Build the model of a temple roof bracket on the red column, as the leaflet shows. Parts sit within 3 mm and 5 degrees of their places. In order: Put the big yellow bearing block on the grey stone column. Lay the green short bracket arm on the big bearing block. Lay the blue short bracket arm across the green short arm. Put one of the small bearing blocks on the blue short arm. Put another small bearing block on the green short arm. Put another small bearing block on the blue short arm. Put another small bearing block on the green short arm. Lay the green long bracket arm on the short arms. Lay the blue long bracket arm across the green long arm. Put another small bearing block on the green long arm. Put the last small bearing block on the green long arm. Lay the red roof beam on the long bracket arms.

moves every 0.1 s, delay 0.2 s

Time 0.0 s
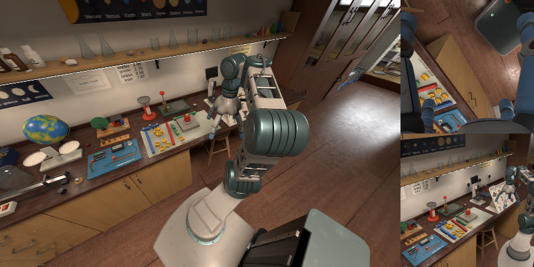C546 R523603363500600500432500427160t500407658i593500658m500593658r407500658e532547296

hold
B504500496
B514500486
B527499472
B539499459
B548498450
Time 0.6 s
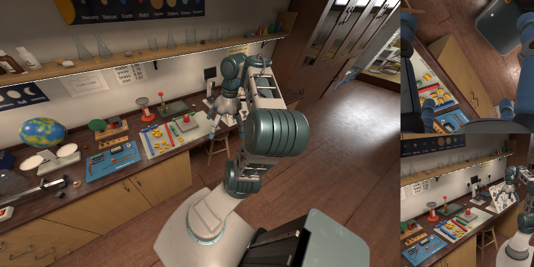C546 R523603363500600500432500427160t500407658i593500658m500593658r407500658e532547296

R500500501 B555497443
B560496438
B561497440
B558497444
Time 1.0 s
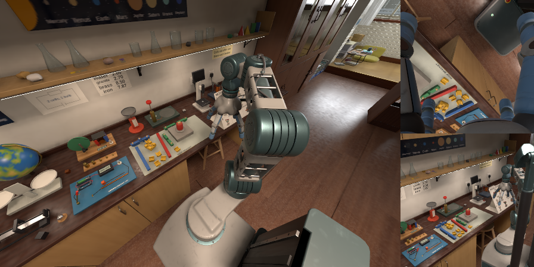C546 R524603363500600500432500427160t500407658i593500658m500593658r407500658e532547296

R501500499 B551497448
B543498456
B532499470
R500500500 B519499482
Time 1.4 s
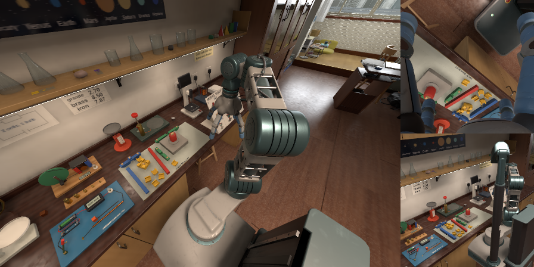C546 R524603362500600500432500427160t500407658i593500658m500593658r407500658e532547296

hold
R501499499
hold
R499500500
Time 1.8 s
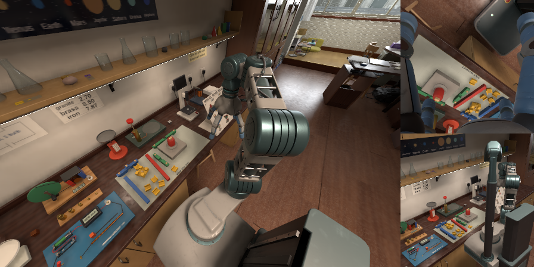C546 R523603363500600500432500427160t500407658i593500658m500593658r407500658e532547296

hold
hold
hold
hold
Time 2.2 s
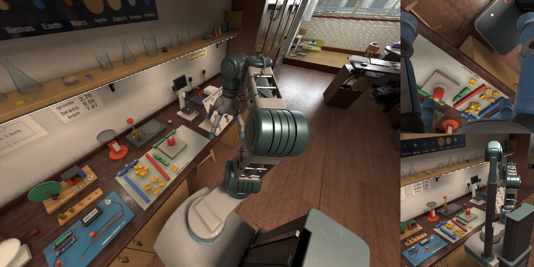C546 R523603363500600500432500427160t500407658i593500658m500593658r407500658e532547296

hold
Re506500495
hold
Re507500493
hold
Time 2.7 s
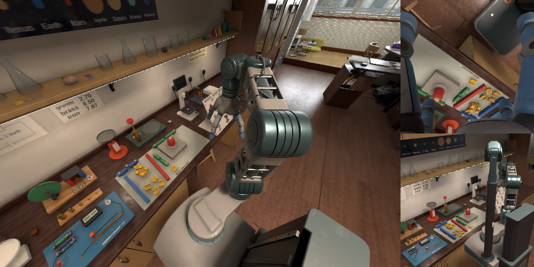C546 R523603363500600500432500427160t500407658i593500658m500593658r407500658e534547295

Re506500494
hold
R497496499t500511500i490500500m500490500r510500500
R493491499500501500500t500512500i488500500m500488500r512500500
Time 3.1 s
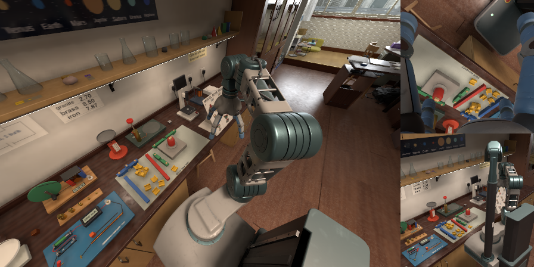C546 R523603363500600500432500427160t500407658i593500658m500593658r407500658e536547293

R487488498500503500500t500511500i489500500m500489500r511500500
R478489497500504500500t500511499i490500499m500490499r510500499
R469493496500504501500t500511500i490500500m500490500r510500500
R464497496500505500500t500511500i489500500m500489500r511500500
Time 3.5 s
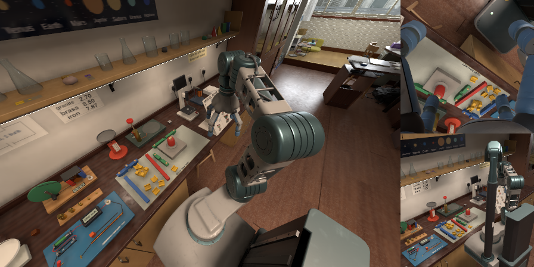C546 R518599362500600500429500430139t500422658i580500658m500579658r421500658e536547293

R462500495500507500500t500512500i489500500m500489500r511500500
R462502495500507500500t500511500i489500500m500489500r511500500
R462504495500507500500t500511500i489500500m500489500r511500500
R462506495500507500500t500512500i489500500m500489500r511500500
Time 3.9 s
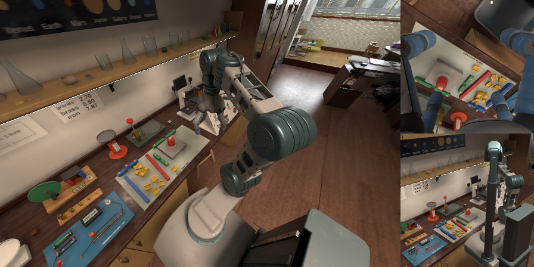C546 R502599360500600500423501437110t500437658i566500658m500566658r434500658e535547297

R462507495500508500500t500512500i489500500m500489500r511500500
R463508495500508500500t500512500i488500500m500488500r512500500
R463510495500508501500t500512500i488500500m500488500r512500500
R463511495500509501500t500513500i488500500m500488500r512500500
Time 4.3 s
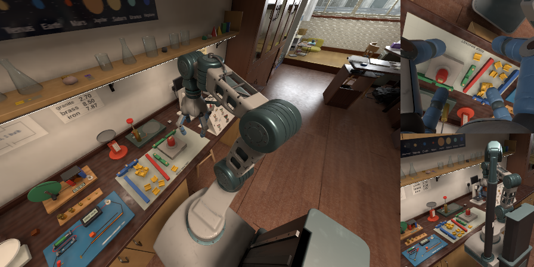C546 R486601358500600500416500446082t500452658i553500658m500553658r447500658e531547303

R463511495500509500500t500513500i487500500m500487500r513500500
R464512495500509500500t500513500i487500500m500487500r513500500
R464513495500509500500t500512500i487500500m500487500r513500500
R465513495500509500500t500506499i487500499m500487499r513500499
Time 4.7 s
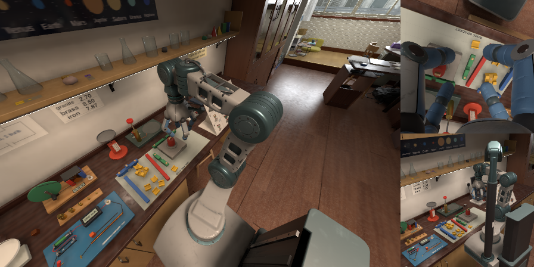C546 R470606355500600500409500458051t500469658i538500658m500538658r462500658e525547310

R464513495500509501500t500504498i494500498m500494498r506500498
R465515495500509501500t500512495i483500493m500483493r517500493
R466516495500509501500t500502500i496500499m500496499r504500499
R467517496500509500500t500507497i485500494m500485494r515500494
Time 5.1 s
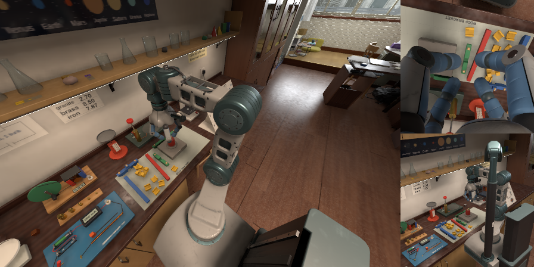C546 R454612353500600500404500472027t500479656i525500656m500525656r475500656e516546316

R467518496500509500500t500494503i504500504m500504504r496500504
R468520496500509501500t500502499i497500499m500497499r503500499
R469521495500509501500t500494503i507500504m500507504r493500504
R470521496500510501500
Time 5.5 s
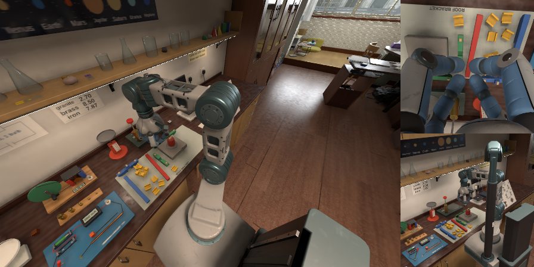C546 R440620352501600500401501485020t500480656i519500655m500519655r481500655e504547321

R470523496501509501500
R471525496501509500500
R473526496500509500500
R474527497500508501500
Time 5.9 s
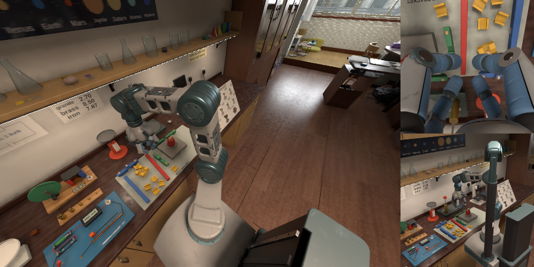C546 R427631350501600500400501499028t500476658i523500657m500523657r477500657e491548325

R477529497500508501500
R479531496500508501500
R480532497500507501500
R483533498500507501500
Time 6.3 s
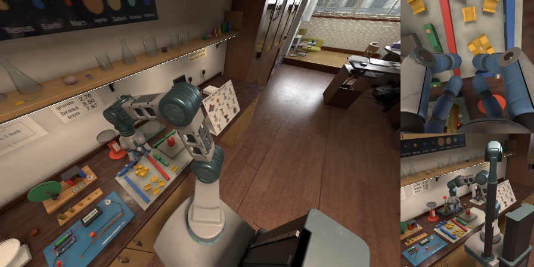C546 R416643348501600500401501512029t500476658i523500657m500523657r477500657e479551327

R486534498500507500500
R489536498501506500500
R491535499501506501500
R495533499500505501500
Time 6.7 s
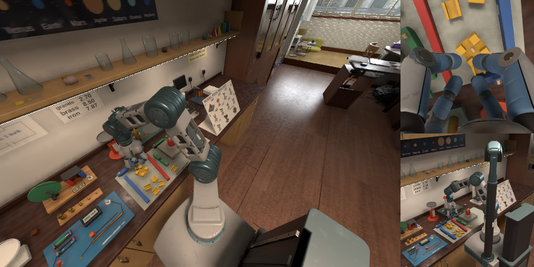C546 R410658347501600500402501522029t500476658i523500657m500523657r477500657e468556329

R498528500500504501500
R499521500
R500513500500501500500
R500506500
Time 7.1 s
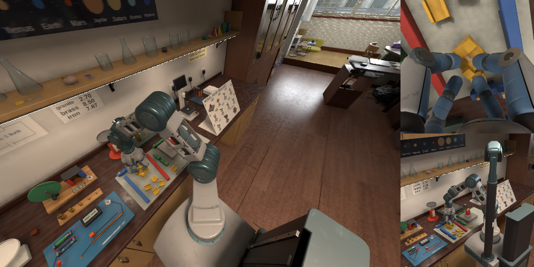C546 R408671347500600500404500528029t500476658i523500657m500523657r477500657e461560331

hold
hold
R499505499
R498510499
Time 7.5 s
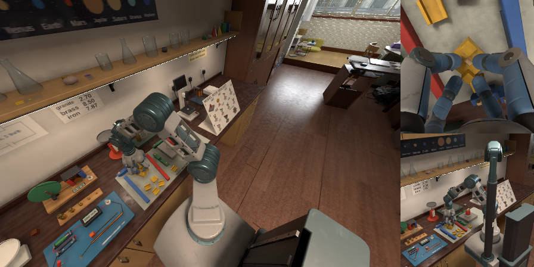C546 R408672347501600500404501528029t500476658i523500657m500523657r477500657e460560331

R498512500
R500511500
R501509500
R500506499
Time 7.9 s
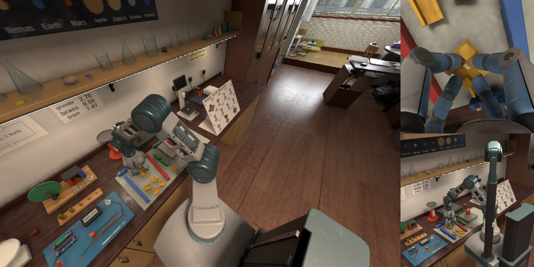C546 R407677347501600500404501528029t500476658i523500657m500523657r477500657e457563332

R500502497
R502501493m500501500e504501497
R503501491r499500500
R503501491
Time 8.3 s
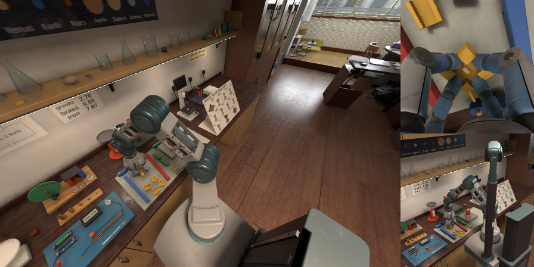C546 R407678346500600500404500529028t500476658i523500657m500523657r477500657e458563332

R501500494
R500498497t500493500i507500500m500507500r493500500
R500492499t500479499i519500500m500521500r482500500
R500487500t500482500i518500500m500519500r483500500
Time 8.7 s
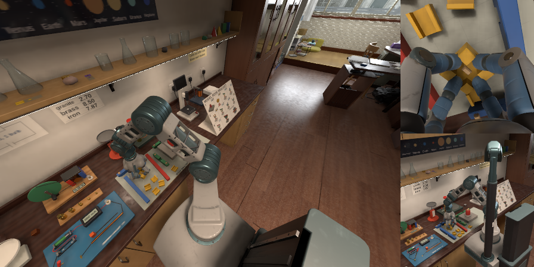C546 R408678343501600500404501528032t500475658i525500657m500525657r475500657e458563330

R500490500t500489500m500512500r488500500
Rt500498500
hold
R500500501
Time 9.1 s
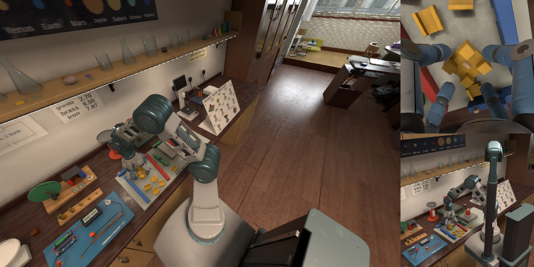C546 R408674343500600500404501528067t500457657i542500657m500543657r458500657e460561330

R500501501
R500507501
R500514501
R500516501
R500515501t500504500i495500500m500495500r505500500
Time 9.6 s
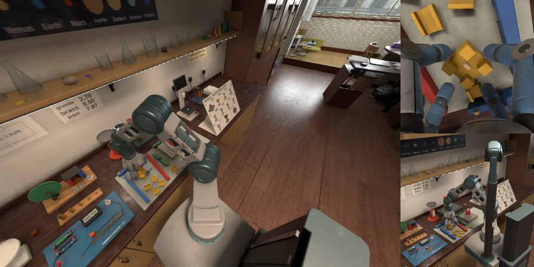C546 R408677344501600500404501528067t500458657i543500657m500543657r458500657e458562331

R500511500500500501500
R500506499t500504500i495500500m500495500r505500500
R500502500t500504500i495500500m500495500r505500500
R500501500t500504500i495500500m500495500r505500500
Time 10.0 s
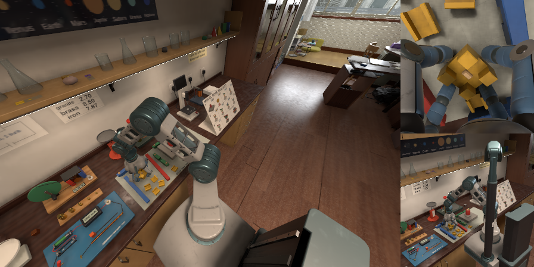C546 R408682344500600500404500528058t500461657i538500657m500539657r462500657e456565331

Rt500504500i499500500m500495500r505500500
Rt500504499i493500498m500493498r507500498
R500498500t500514495i477500491m500478491r523500491
R500490500t500524489i463500481m500464481r537500481
R501479501500499500500t500527487i459500477m500460478r541500477
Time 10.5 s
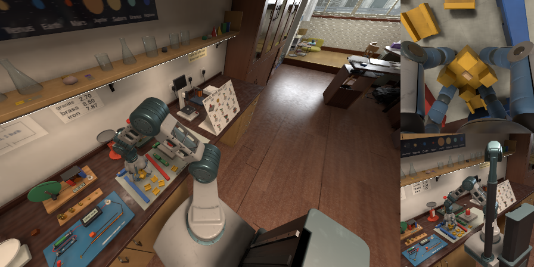C546 R408682344500600500404500528051t500465657i535500657m500535657r465500658e456565331

R503468504500494500500
R506462508500489500500i460500478
R511462515500485500500t500525488
R515467521500483500500
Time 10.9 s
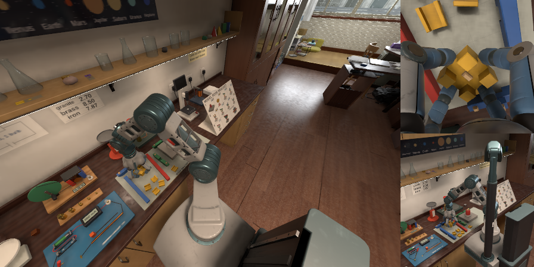C546 R409670346499600500402499520049t500466656i534500657m500534657r466500657e463559330

R517473524500482500500
R518478525500482499500
R518482526500482499500
R518485527500482500500
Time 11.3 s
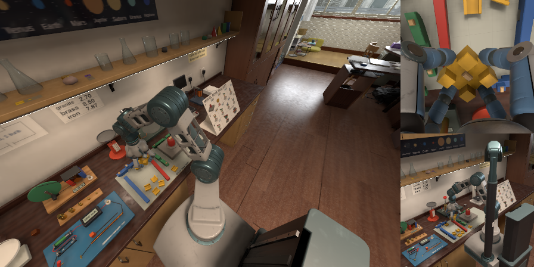C546 R417657355500600500400499493049t500466656i534500657m500534657r466500657e474555332

R519487527500482500500
R519488527500482500500
R519490527501482500500
R520492528501482500500
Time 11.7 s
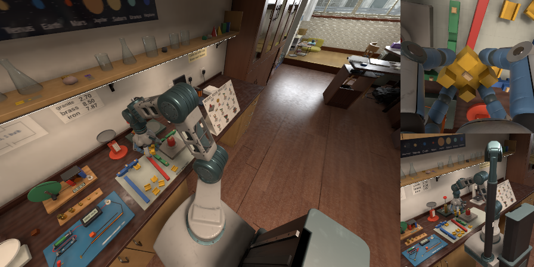C546 R425651367499600499406499466049t500466656i534500657m500534657r466500657e481554335

R520492528500482500500
R522494530500482499500
R523496532501482500500e511506511
R524498533500482500500e511507513
